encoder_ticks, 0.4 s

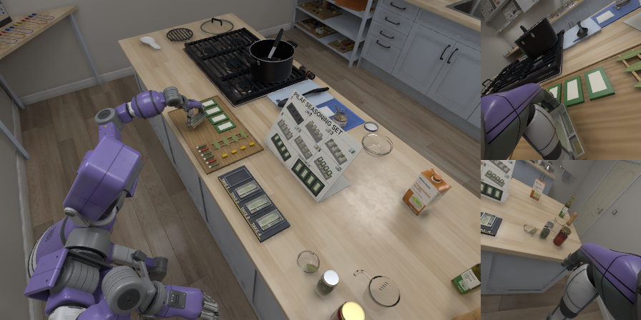R joints 154 72 -76 122 -85 100 -131, 414 -270 1170, 0 0 -100, 100 0 0, 96, tips 15 -12 123, 21 106 124, 4 106 125, -13 107 122. L joints 129 116 -87 100 67 -70 37, 307 667 973, 0 0 -100, -62 -79 0, 91, tips 15 6 124, 21 -100 125, 4 -101 125, -13 -100 122. Torso joints 366. Base. Camera 539 -464 1953, -1 66 -75, 100 0 0
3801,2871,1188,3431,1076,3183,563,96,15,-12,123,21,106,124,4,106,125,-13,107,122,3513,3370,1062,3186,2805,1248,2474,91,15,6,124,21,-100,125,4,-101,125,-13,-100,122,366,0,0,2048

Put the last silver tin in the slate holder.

3801,2871,1188,3431,1076,3183,562,96,15,-12,123,21,106,124,4,106,125,-13,107,122,3501,3311,1064,3333,2777,1205,2620,76,15,-15,126,21,-87,127,4,-96,125,-13,-97,122,365,0,0,2048
